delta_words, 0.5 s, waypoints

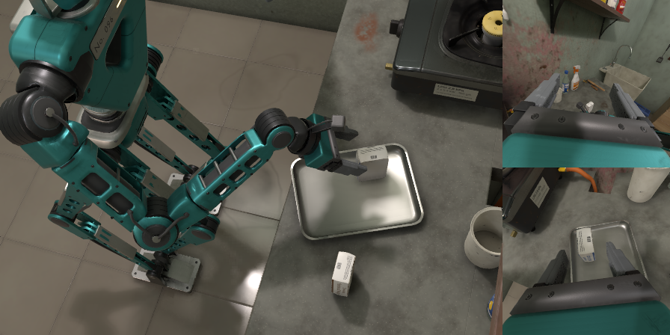R 90 1154 628, 72 68 10, 14 0 -99, 72. L -9 784 752, 45 7 -89, -89 -1 -45, 94. Camera 1271, -9 88 46, 99 10 0

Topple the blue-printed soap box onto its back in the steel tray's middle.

R right 34 down 33 away 8 cw 1 L right 0
